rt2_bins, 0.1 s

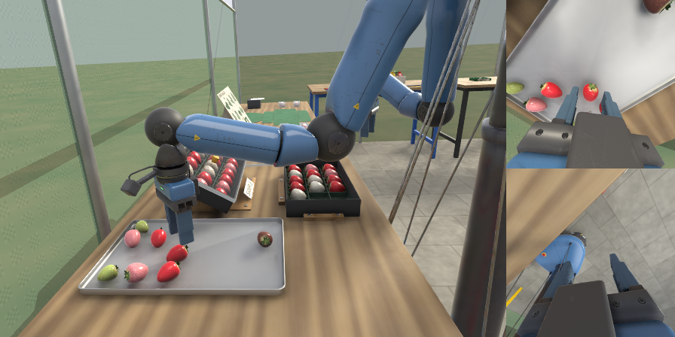R 308 -383 91, 0 0 -100, 1 -100 0, 71. L 433 512 66, -1 -1 -100, -93 37 0, 45. Base. Camera -52 935 421, 54 -77 -34, -83 -55 -5

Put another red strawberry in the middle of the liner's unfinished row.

0 128 128 128 128 128 128 64 129 130 126 129 127 124 133 128 128 128
